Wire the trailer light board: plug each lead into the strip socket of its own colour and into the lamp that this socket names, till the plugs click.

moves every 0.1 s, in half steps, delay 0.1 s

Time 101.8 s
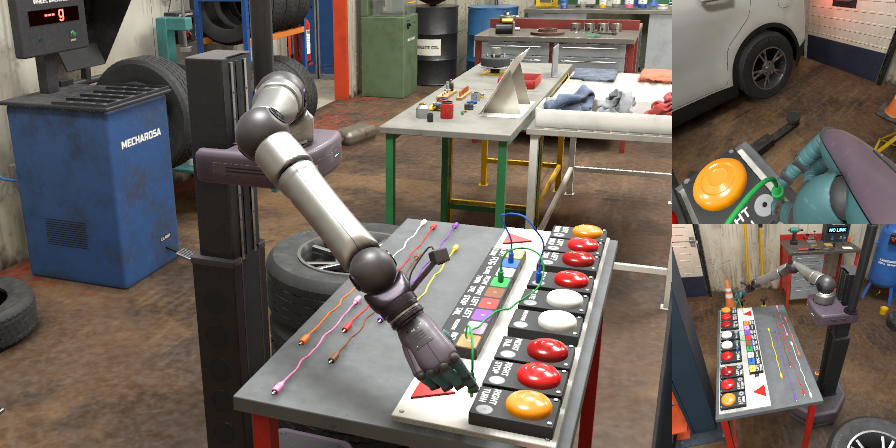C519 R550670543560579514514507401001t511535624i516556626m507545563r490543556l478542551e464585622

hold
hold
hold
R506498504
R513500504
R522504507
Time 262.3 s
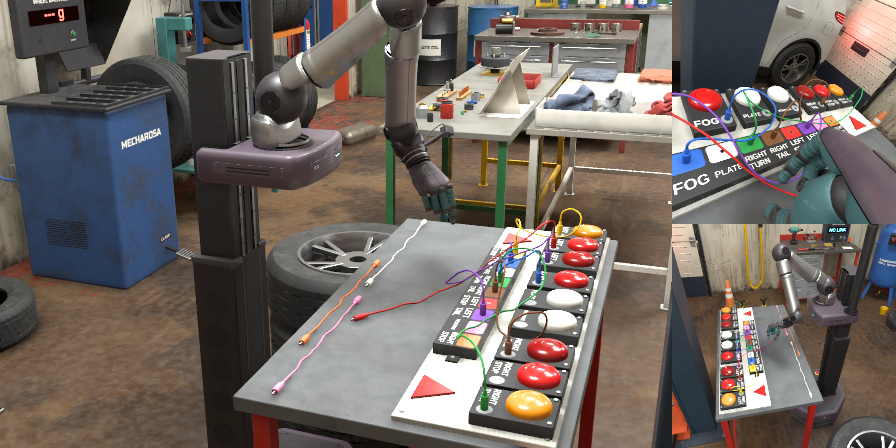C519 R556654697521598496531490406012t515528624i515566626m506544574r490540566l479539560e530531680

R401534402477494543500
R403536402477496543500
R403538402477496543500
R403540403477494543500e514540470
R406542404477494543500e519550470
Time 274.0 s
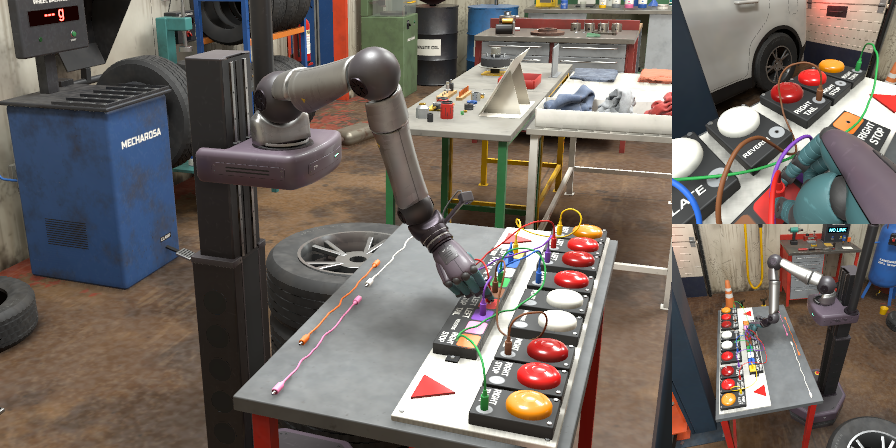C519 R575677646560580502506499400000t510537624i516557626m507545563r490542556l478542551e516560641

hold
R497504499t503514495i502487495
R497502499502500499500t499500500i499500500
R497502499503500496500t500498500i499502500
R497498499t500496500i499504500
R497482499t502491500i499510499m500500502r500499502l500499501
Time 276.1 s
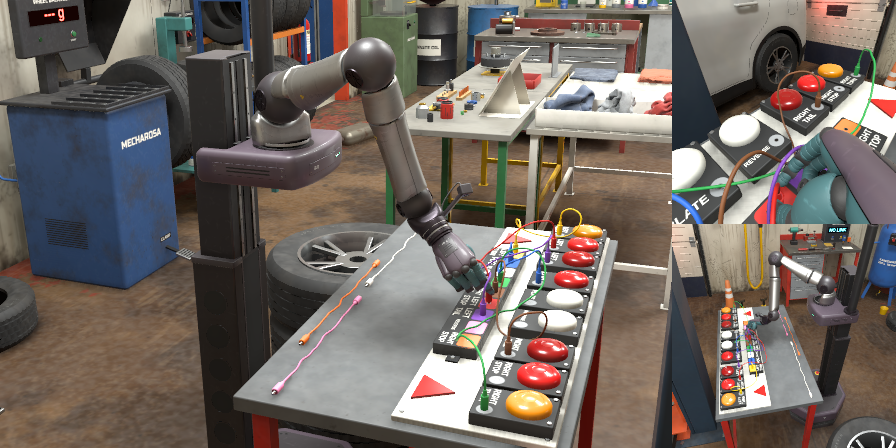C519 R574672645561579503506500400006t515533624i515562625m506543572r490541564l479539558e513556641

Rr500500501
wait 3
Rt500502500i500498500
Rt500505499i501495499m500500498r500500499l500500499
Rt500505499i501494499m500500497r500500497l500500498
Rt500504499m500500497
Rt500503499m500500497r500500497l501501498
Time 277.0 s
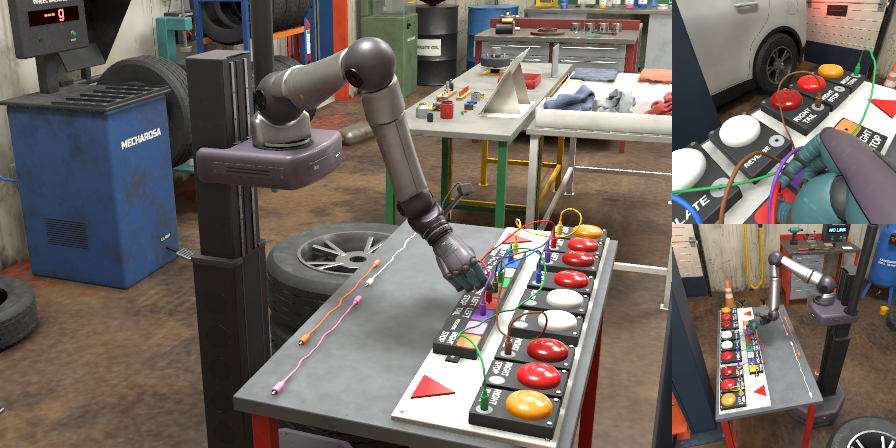C519 R575672646561579503506500400000t515536623i516557624m506543569r490541562l478539556e513556641

Rt500503499i500498499m500500497r500500497l501501498
Rm500500497l501501498
Rr499501498l500500498
Rt500502500i500499500m500501498l500501498
R496500502
R496502505r500501499e497510495
R496506506497500499500t500503499i500498499
R496510506
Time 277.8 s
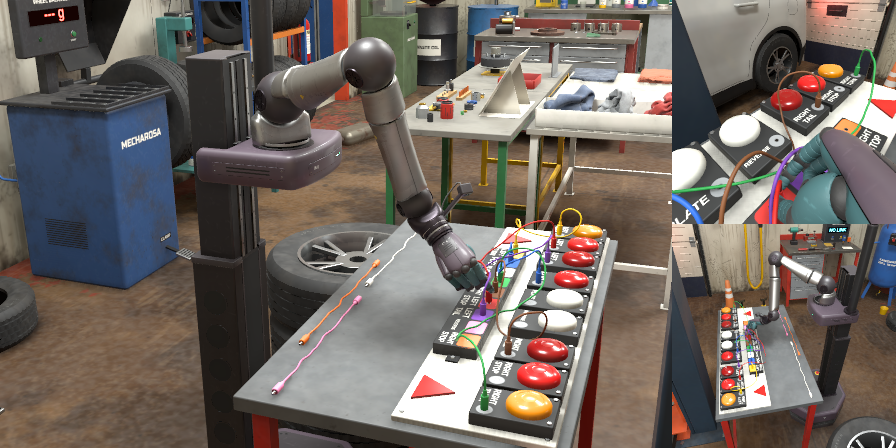C519 R574672646561579503506500400000t515538623i516557624m506545565r490542558l479541553e513557640

R498512505496500500500t500503499i500497499
R498514505496500500500t500504499i501495499
R498516505496500500500t500505499i501494499m500500499r500501499l500500499
R497520504496500500500t499507498i501493498m500500498
R497522504496500500500t499508498i501491497r500501498
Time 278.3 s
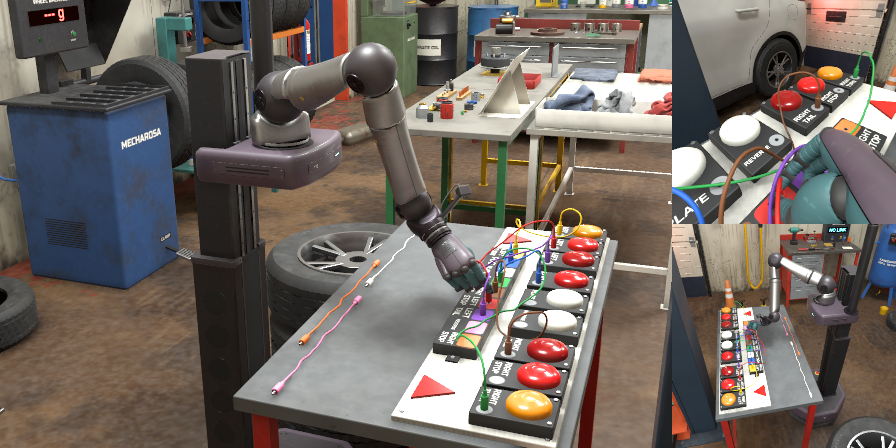C519 R574673646562578500505496400000t518539623i517557624m506545564r490542557l478541552e515559640

R497524504496500502500t499509497i502490496
hold
Rt498510497
Ri500490497
hold
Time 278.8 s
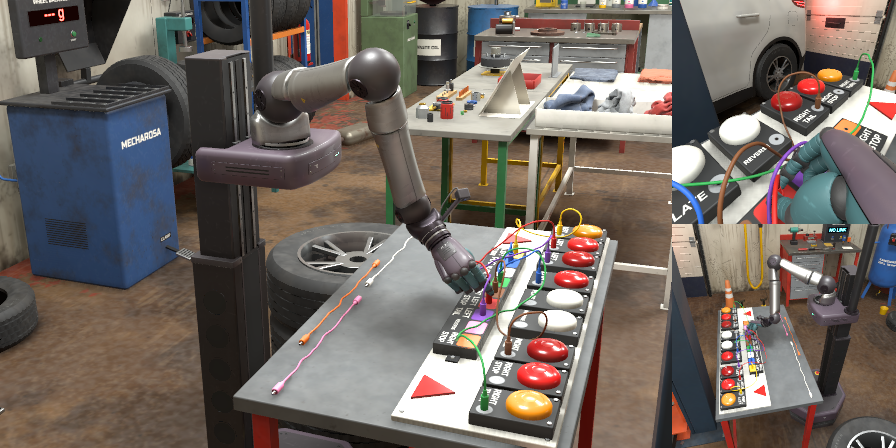C519 R574675646562578498506494400000t519539623i517556624m506545563r490543556l478541551e516561641

hold
R497516504501500502500
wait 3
R496504502505500502500t497508497i501491497m500500501r500500501
R496494500508500503500t497501499i500498499m500498503r500498503l501499503
R496494500511500503500t496492501i499507501m500499506r500499505l501498507
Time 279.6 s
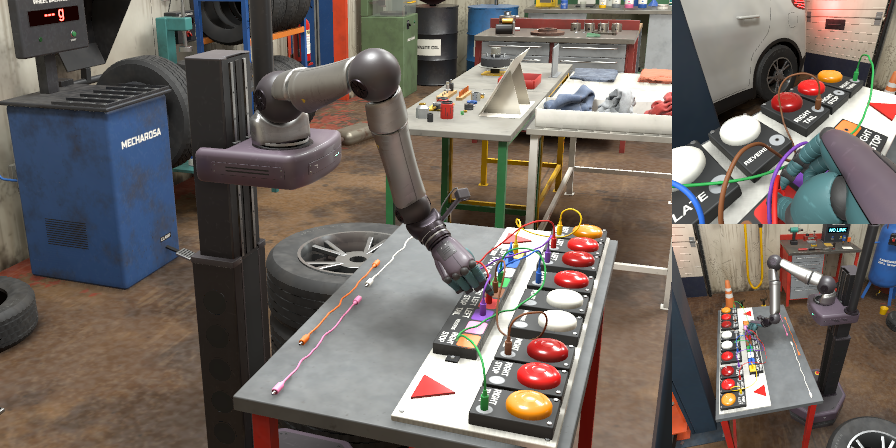C519 R574674646563578499506494400000t518539623i516556624m507544563r490543557l478541551e515560640

R496494500511500503500t497490501i499510501m500500510r500498505l500499505
R496496500t497490501i498510501l500499503
R495494498504500500500i499505500r500500502l500500502
R481486498t500498500i500501500r500500502
R463470499i500499500r500500502l500500502
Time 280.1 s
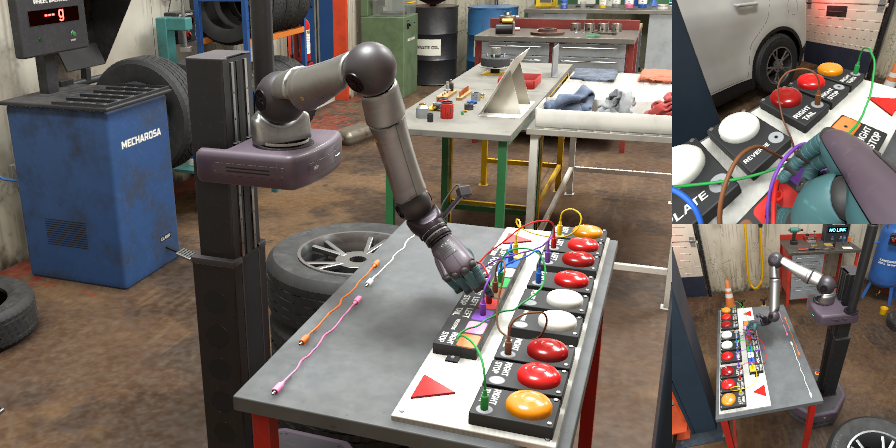C519 R574674646561579503506500400013t515527624i515567625m507544574r490541563l478539558e513557640

R445450497r500500502
R429432498r500500502
R416428498
R410432499
R412448500
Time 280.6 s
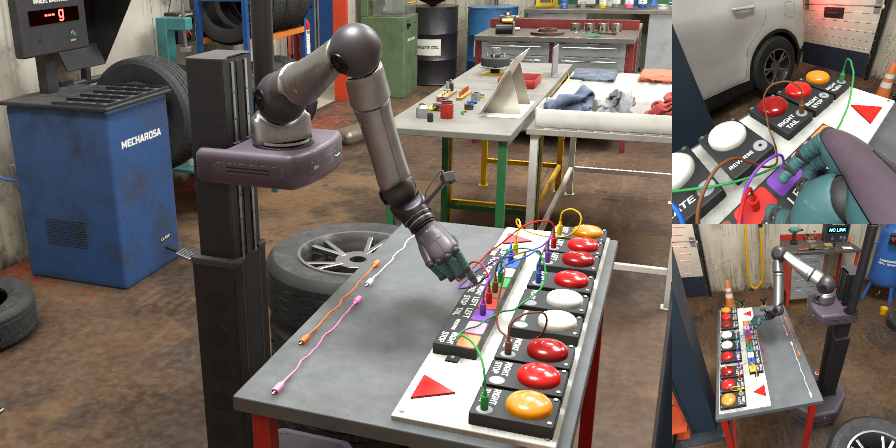C519 R562663646561579503506500400013t515527624i515566625m507544574r490541565l478539560e503544640

R426464500
R450480503
R474490502
hold
hold
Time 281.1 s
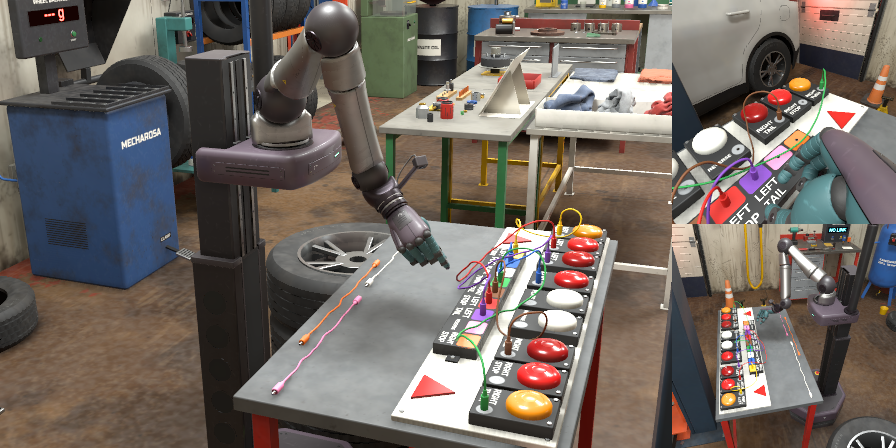C519 R550657646561579503506500400013t515527624i515566625m507544574r490541566l478539560e496539640

hold
R489498505500508504500e504498503
R483498511499516512500
R477498516500526518500
R474498520501534524500
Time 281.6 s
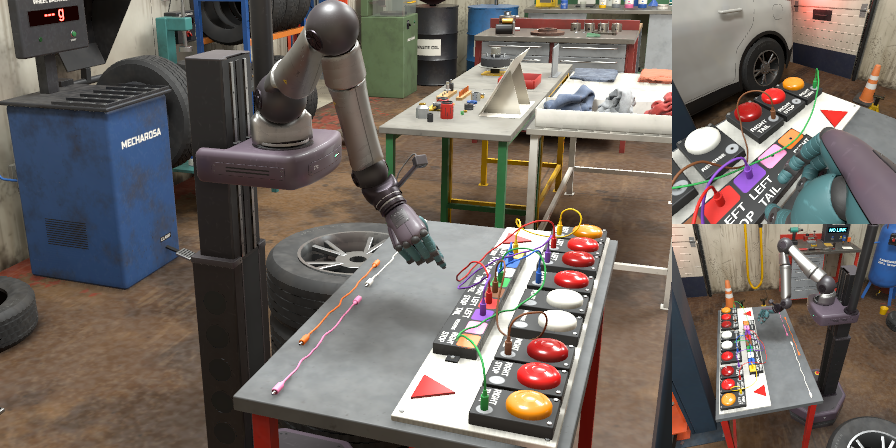C519 R548657646558582499499500400013t515527624i515566625m507544574r490541566l478539560e498538641

R472500521500540527500
R469502523501542529500
R467504524504542529500
R465504524507542530500
R465506524508544529500e526498520
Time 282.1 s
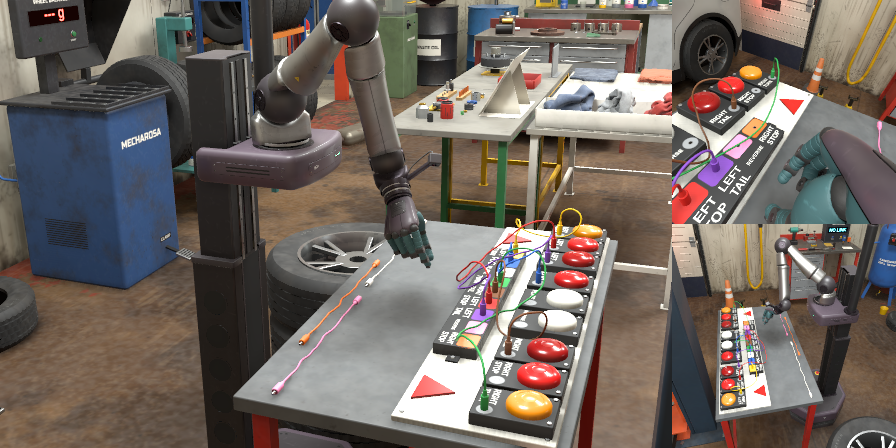C519 R542658650539591487471499404013t515527624i515566625m507544574r490541566l478539560e507535649

R464508525510544529500e522504511
R463510524513544529500e515510503
R461510524515542529500e511512499
R460512523516542528500
R460514523515542526500
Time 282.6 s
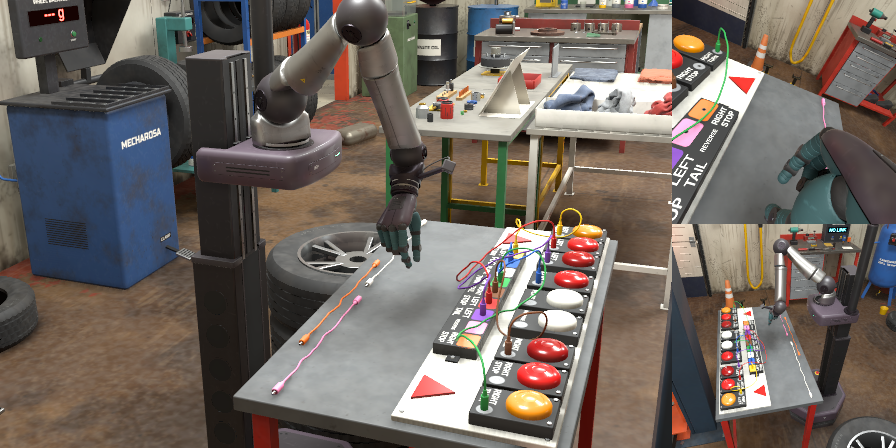C519 R534660655516598486445498417013t515527624i515566625m507544574r490541566l478539560e510536650

R460514523517544525500
R459516521519544524500
R459516521520544521500
R458518519522542520500
R461520520523542519500
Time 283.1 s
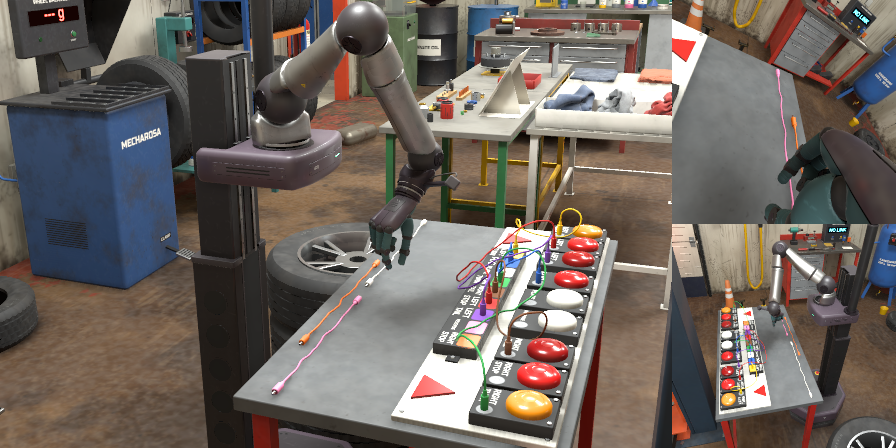C519 R525663659498600497423496437013t515527624i515566625m507544574r490541566l478539560e510541646

R460520518525542519500
R462520517524544517500
R461520516526544516500e465544457
R463522516527542513500
R464524514529542512500
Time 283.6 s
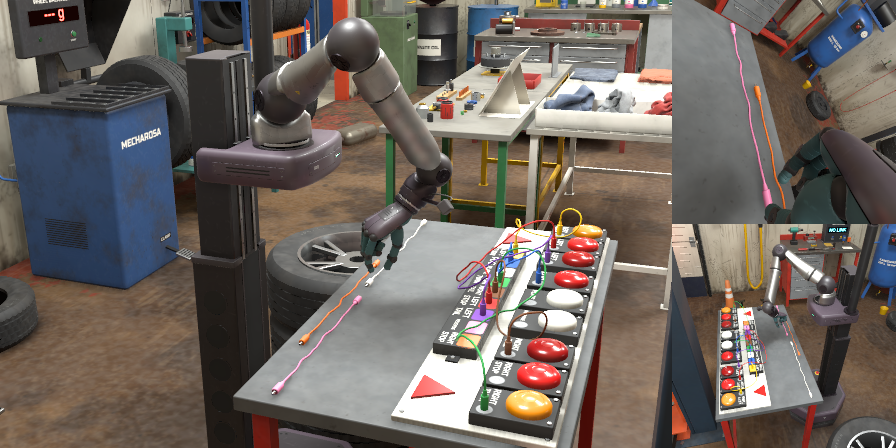C519 R517667663488598517408495462013t515527624i515566625m507544574r490541566l478539560e504548638

R466524513528542510500
R466524513529544508500
R468524512529542508500
R470526511530542505500
R473526509529542503500
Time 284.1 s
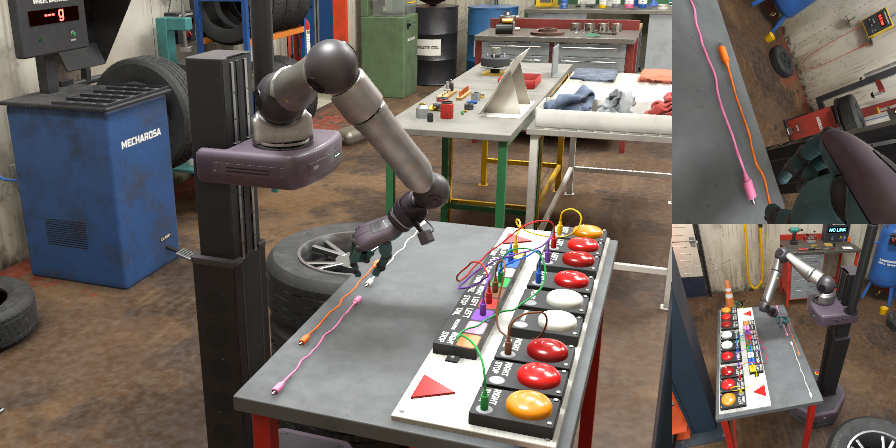C519 R511672667490592539401494489013t515527624i515566625m507544574r490541566l478539560e493557630

R475526508530544501500
R478526505530544501500
R480526506529542499500
R486526503524534499500
R490524503519526497500
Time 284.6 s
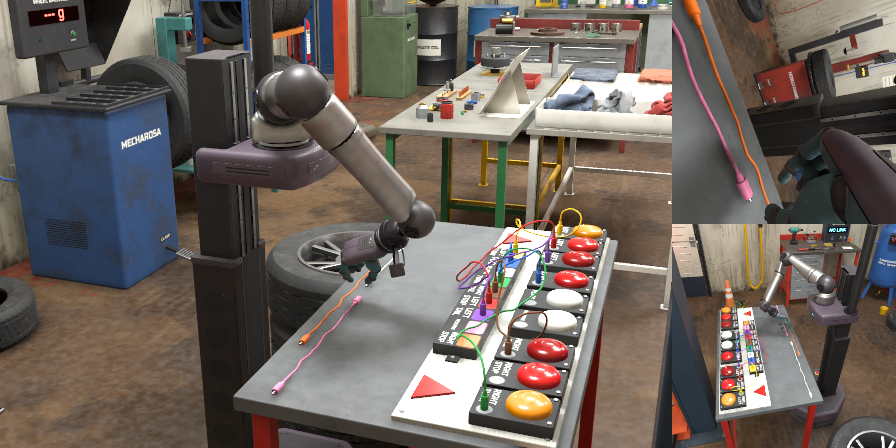C519 R508677668504582557402493517013t515527624i515566625m507544574r490541566l478539560e480567624

R495516503
hold
R497502504502504499500
hold
hold
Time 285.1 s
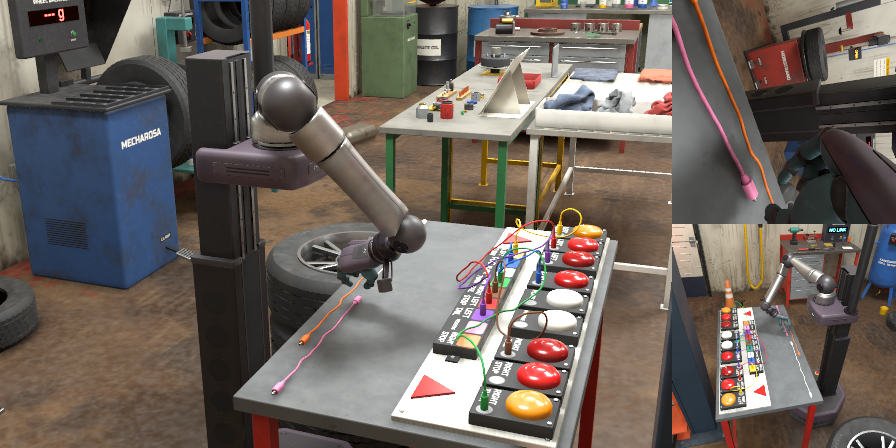C519 R507679669509579561403493523013t515527624i515566625m507544574r490541566l478539560e476571623

R498500501
R498502501504502500500
R497510499512508501500
R494518496521516501500
R491528496530522501500
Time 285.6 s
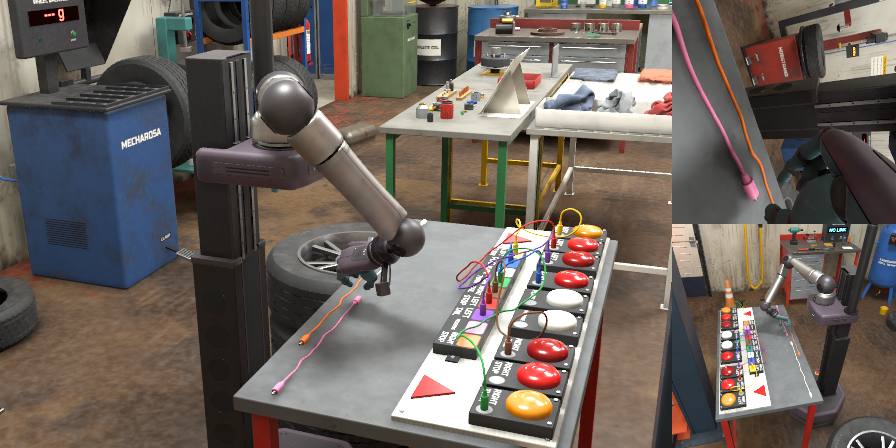C519 R507680668511576564404491527013t515527624i515566625m507544574r490541566l478539560e474574623

R491534496531524500500
R492540497527520500500
R495538498518514500500
R496532500
R498520501
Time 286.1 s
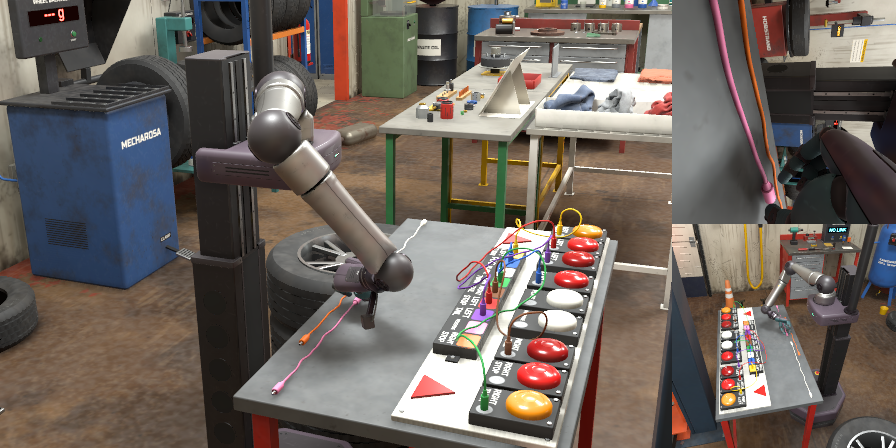C519 R506687668519564574408486536013t515527624i515566625m507544574r490541566l478539560e469587622

hold
R499506503
hold
Rt504499501
Rt505499501
Rt505504501i501495500
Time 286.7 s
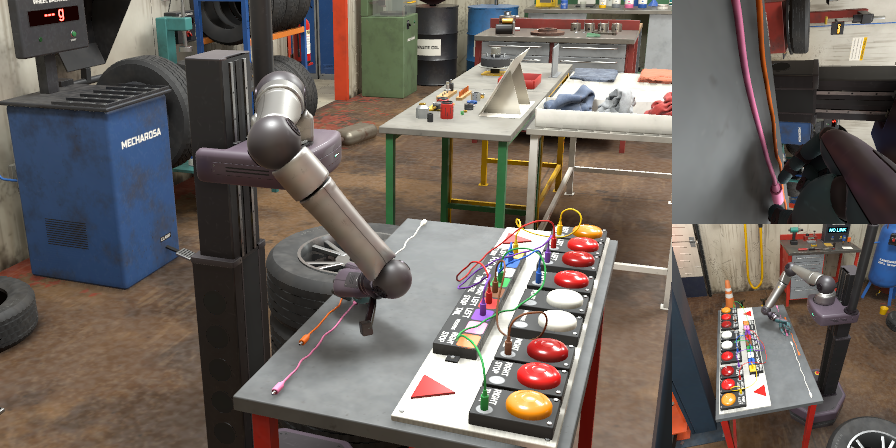C519 R506688668520564575408486537012t511529624i515566625m507544574r490541566l478539560e469588622

R500508504t504504500i500495500
R500514504t503505500i500495500
Rt504506500i500495500
Ri501495500
Rt506505500i501494500
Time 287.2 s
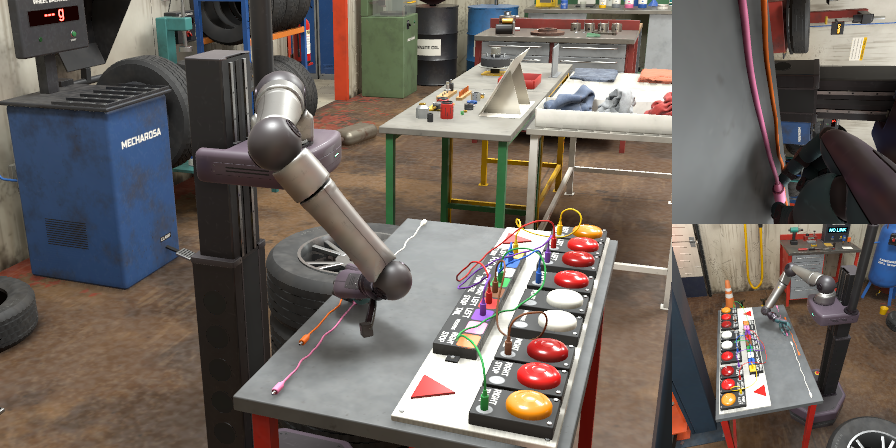C519 R506689668520563575408486537004t510533624i515561626m507544574r490541566l478539560e469589622

Rt505506500i501493499
Rt505506500i501492499
Rt505506498i501491497
R500502504t506515495i503482493m500500498r500500498l501500498
R500492504t507523490i505473487m500500497r500500497
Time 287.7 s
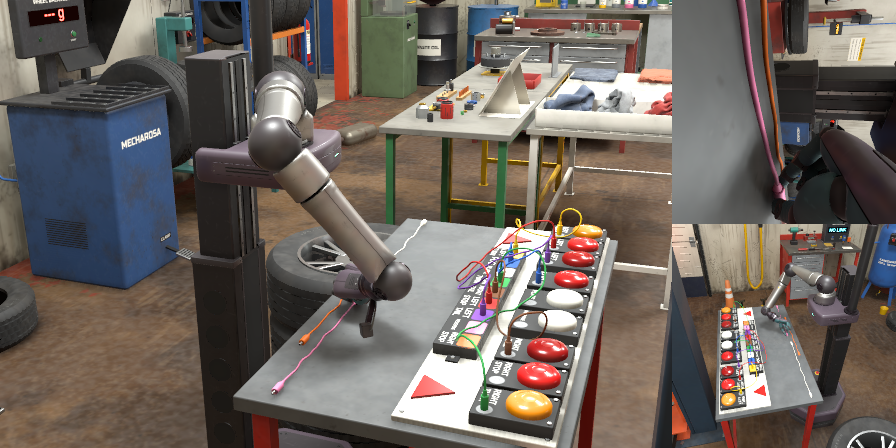C519 R506689668519563575408485537000t511537624i515559626m507544573r490541565l478539559e469589622

R500476504t507524490i506472487m500500497l501501497
R501464502t506524490m500500497r500500497
R498458501t506522492i504477490m500500497r500500497l501500498
R498464501t505514495i503484494m500500497l500500498
R498476501t505512497i502487496m500500497r500500497l500500498
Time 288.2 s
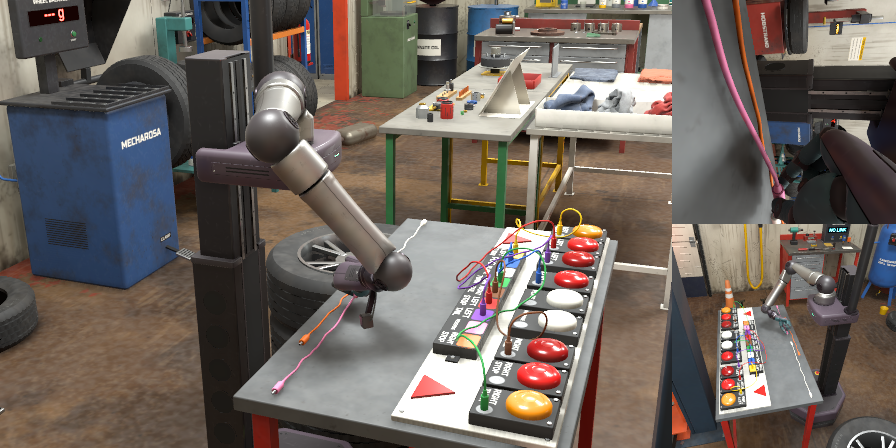C519 R506683668520564574408486537000t511536624i516557626m507544568r490541561l479540555e468584622

R499486503t505512496m500500497l500500498
Rm500500497r500501497l500501498
Rt503513496m500500497l500501498
hold
Rm500501498r499501499l500501498
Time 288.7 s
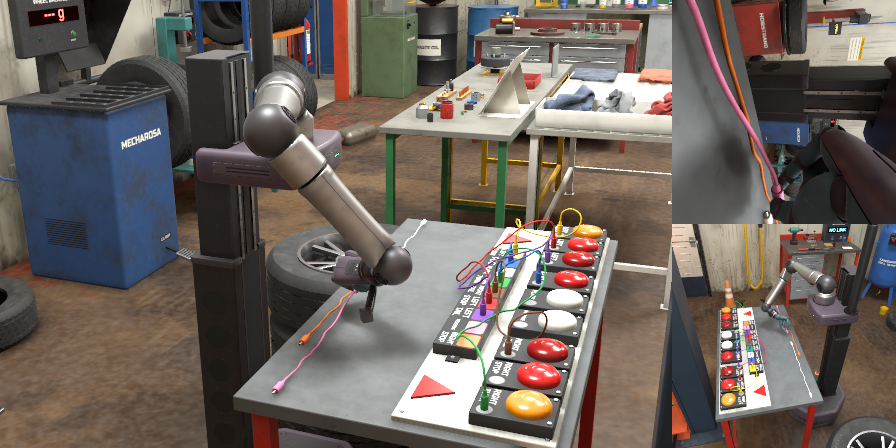C519 R506681668520564574408486537001t512535624i516557626m507544564r491541557l479541552e467582622

hold
hold
R500500504
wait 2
R504490498495494496500
R508480494490488489500
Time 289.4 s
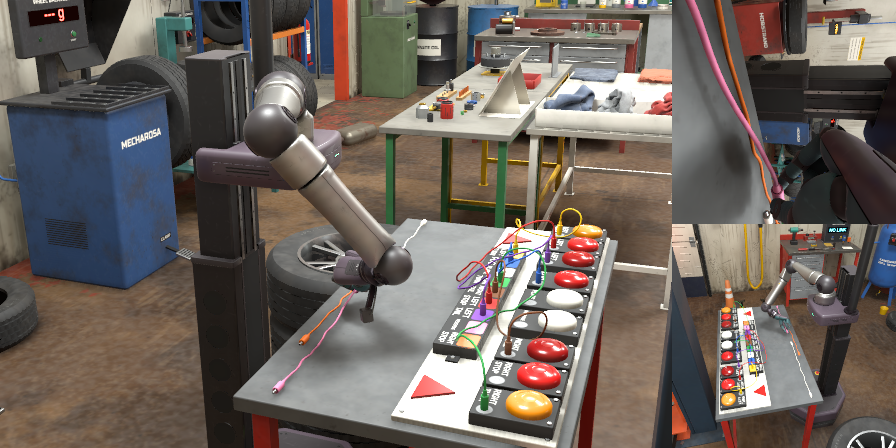C519 R507682668520564574408486537001t512535624i516557626m507545563r490542557l478542551e468582622

R516474487483478484500
R522472482478472480500
R528472477475468477500
R531472473474466475500
R536472468473466473500
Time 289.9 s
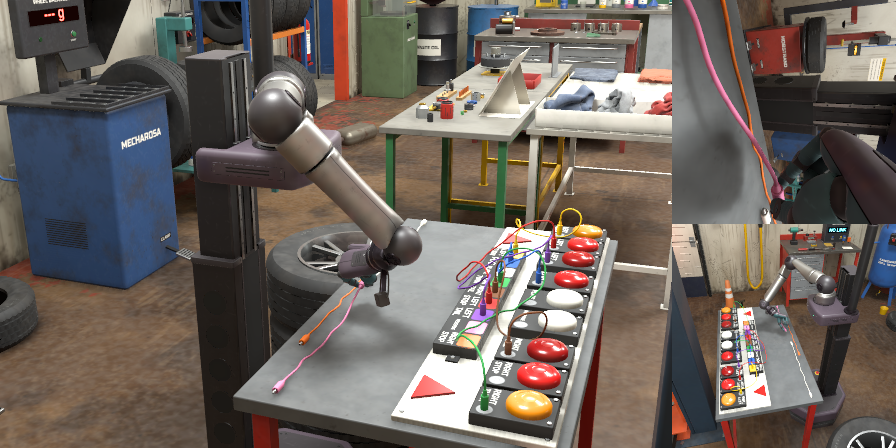C519 R510677664516571569402501522001t512535624i516557626m507545563r490542557l478542551e471572623

R538474465471466474500
R544474462471466474500t502514496r500501499
R544474459471466474500
R548474458471466474500
R549476455471466474500
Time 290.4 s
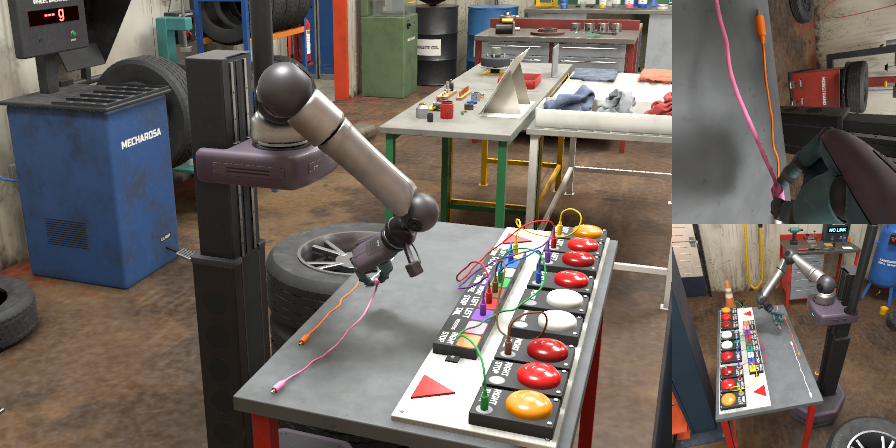C519 R519672656515580558402520496001t511535624i516557626m507545563r490543556l478542551e476561625

R551476454471466474500
R551478451473466473500
R553478450473466473500
R551478451471466474500
R551478451471466474500
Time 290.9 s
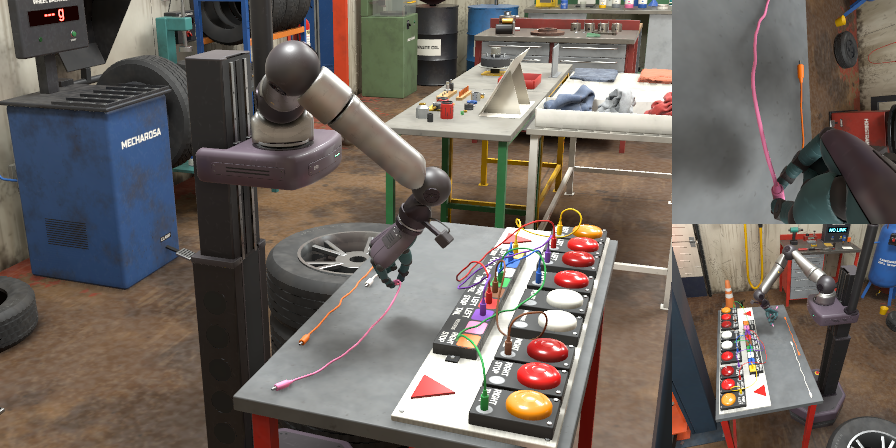C519 R529668646517587546411534469001t511536624i516557626m507545563r490543556l478542551e479553628

R550478452470466473500
R550480452471466474500
R548480453471464474500
R545480457471466474500
R542480459473466473500e491478509
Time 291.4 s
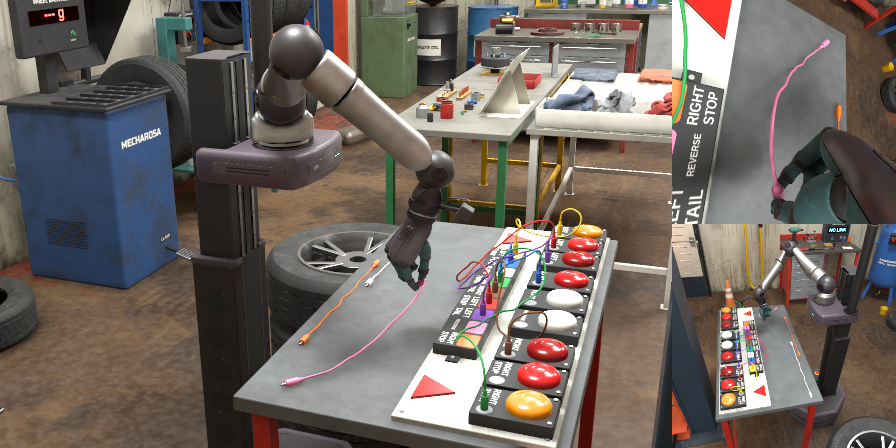C519 R540665635524591533429539442001t511536624i516557626m507545563r490543556l478542551e480546631

R538482460473466473500
R536482461473466473500
R534486465470466473500
R533488468470466473500
R527492470471466474500t502515495i502486495
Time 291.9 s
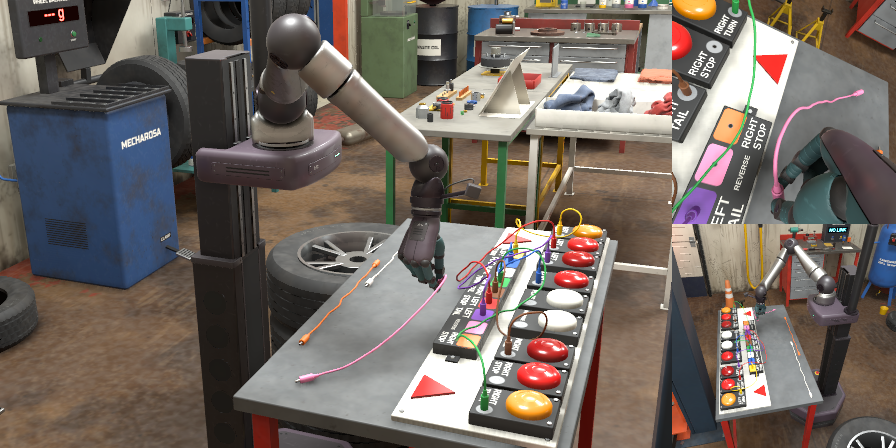C519 R548662627534591522453537420001t511536624i516557626m507545563r490543556l478542551e479543633

R526494471471466474500t502513496i502487496e485502497
R523498475471466474500e476516488
R520504478473466473500
R518508482473464473500t504516495i503485494
R517514485473464473500t503514496i502487495
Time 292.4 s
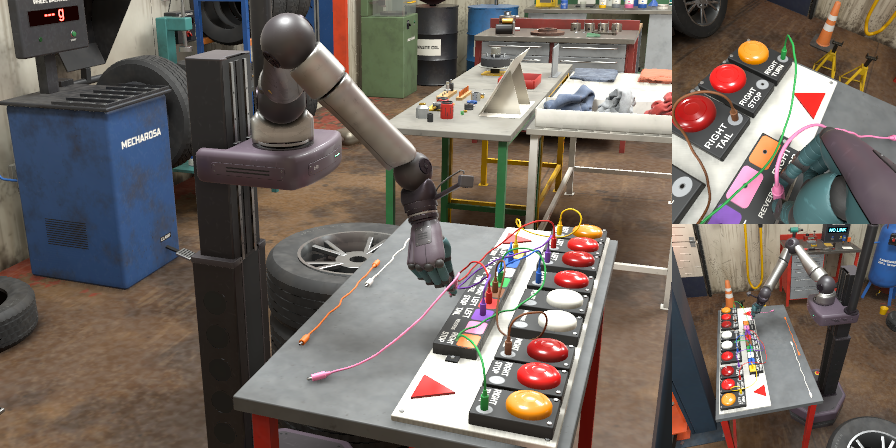C519 R554661621546588514479526406001t510536624i516557626m507545563r490543556l478542551e474546631

R514520488471464474500t504516494i503485494
R513528491470466473500t505518493i503483493
R512534492472468472500t505521492i503480492
R511540495473470473500t505522491i502478490
R507538496481478480500t508524491i504475488
